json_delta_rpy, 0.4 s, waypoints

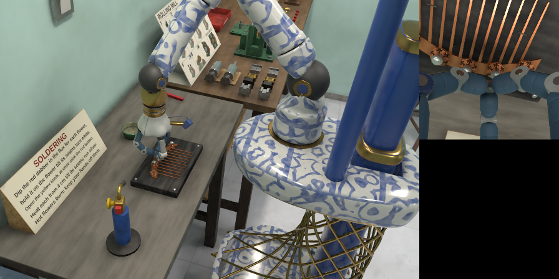R 429 165 60, 0 0 -100, 23 97 -1, 6, tips 0 -11 132, 10 6 132, -10 5 132. Base. Camera 59 994 821, 20 -77 -61, -95 -30 6

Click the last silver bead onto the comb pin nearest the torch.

{"arm": {"position": {"x": -10.2, "y": 42.1, "z": 0.6}, "rotation": {"roll": -0.1, "pitch": 0.2, "yaw": -3.0}, "grip": 0.00, "thumb": {"thumb_x": 0.0, "thumb_y": 8.6, "thumb_z": -6.6}, "index": {"index_x": -12.9, "index_y": -7.1, "index_z": -10.7}, "middle": {"middle_x": 12.5, "middle_y": -6.6, "middle_z": -9.7}}}
